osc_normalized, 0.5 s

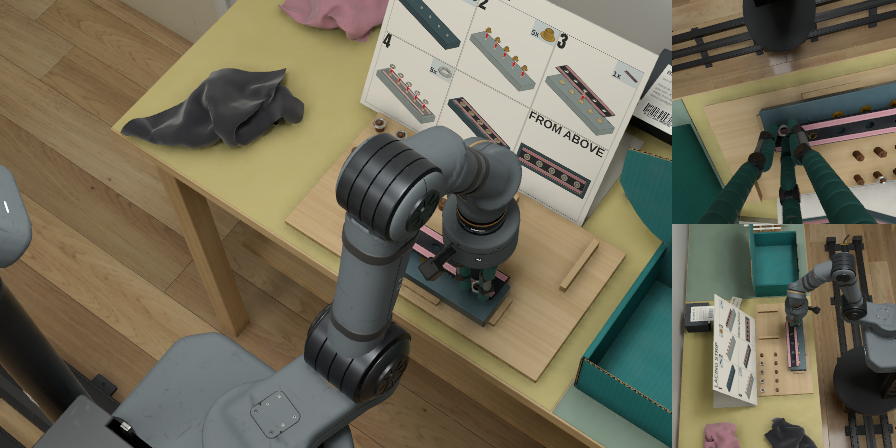R 450 -68 911, 0 0 -100, -50 86 -1, 19. Camera -178 -441 2362, 35 36 -86, 60 -79 -8

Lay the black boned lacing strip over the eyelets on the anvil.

[0.059, 0.046, 0.062, 0.000, 0.000, 0.000, 0.84]
